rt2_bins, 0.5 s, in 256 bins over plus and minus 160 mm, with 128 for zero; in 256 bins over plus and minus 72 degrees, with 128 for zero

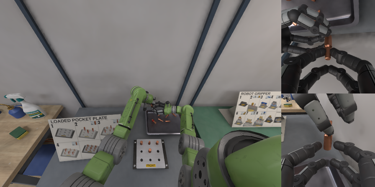R 598 -270 111, 56 78 -26, 82 -56 9, 20, tips 18 -18 146, 18 17 146, -18 11 146, -18 -11 146. L 621 -255 168, 33 -51 -79, 57 78 -27, 4, tips 18 9 146, 18 -10 146, -18 -4 146, -18 6 145. Base. Camera 114 -25 773, 70 -19 -68, -27 -96 0

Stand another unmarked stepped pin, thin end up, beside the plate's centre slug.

0 105 76 125 114 154 121 222 128 132 126 128 121 126 128 123 126 128 133 126 88 152 125 131 126 125 255 128 128 128 128 128 128 128 128 128 128 128 128 128 128 128
